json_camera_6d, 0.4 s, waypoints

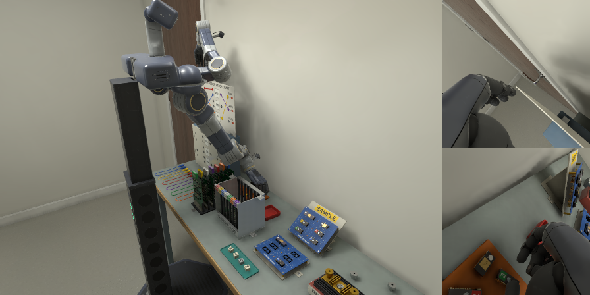R 198 247 1480, -2 95 31, 71 23 -67, 14, tips 17 26 107, 17 67 107, 6 43 74, -10 40 66, -21 38 59. L -91 -463 1617, 5 92 39, 19 38 -91, 96, tips 15 12 123, 21 -106 124, 4 -106 125, -13 -107 122, -28 -104 102. Base. Camera 846, -5 -92 -39
{"right": {"position": [0.198, 0.247, 1.480], "rotation": [0.705, -0.211, 0.677, 0.709, 0.230, -0.667], "gripper": 0.014, "thumb": [0.017, 0.026, 0.107], "index": [0.017, 0.067, 0.107], "middle": [0.006, 0.043, 0.074], "ring": [-0.010, 0.040, 0.066], "little": [-0.021, 0.038, 0.059]}, "left": {"position": [-0.091, -0.463, 1.617], "rotation": [0.980, -0.116, 0.160, 0.192, 0.376, -0.906], "gripper": 0.096, "thumb": [0.015, 0.012, 0.123], "index": [0.021, -0.106, 0.124], "middle": [0.004, -0.106, 0.125], "ring": [-0.013, -0.107, 0.122], "little": [-0.028, -0.104, 0.102]}, "base": [0.000, 0.000, 0.000]}

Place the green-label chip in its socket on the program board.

{"right": {"position": [0.201, 0.272, 1.496], "rotation": [0.700, -0.211, 0.682, 0.713, 0.233, -0.661], "gripper": 0.014, "thumb": [0.017, 0.026, 0.106], "index": [0.017, 0.067, 0.107], "middle": [0.006, 0.044, 0.073], "ring": [-0.010, 0.040, 0.066], "little": [-0.021, 0.039, 0.059]}, "left": {"position": [-0.091, -0.463, 1.617], "rotation": [0.980, -0.116, 0.160, 0.192, 0.376, -0.906], "gripper": 0.096, "thumb": [0.015, 0.012, 0.123], "index": [0.021, -0.106, 0.124], "middle": [0.004, -0.106, 0.125], "ring": [-0.013, -0.107, 0.122], "little": [-0.028, -0.104, 0.102]}, "base": [0.000, 0.000, 0.000]}
